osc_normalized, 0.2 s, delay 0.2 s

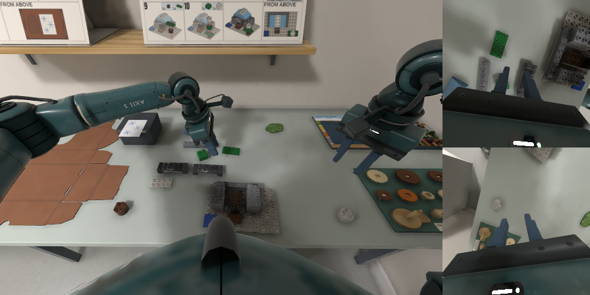R 357 -290 157, 1 -1 -100, 78 63 0, 35. L 483 21 75, 0 -32 -95, -100 2 -1, 29. Base. Head 0 46. Camera 110 0 459, 70 0 -72, 0 -100 0

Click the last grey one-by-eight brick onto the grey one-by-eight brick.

[0.000, 0.000, 0.000, 0.000, 0.000, 0.000, 0.36, 0.155, 0.118, -0.051, -0.123, 0.007, 0.025, 0.47, 0.000, 0.000, 0.000, 0.000, 0.000]
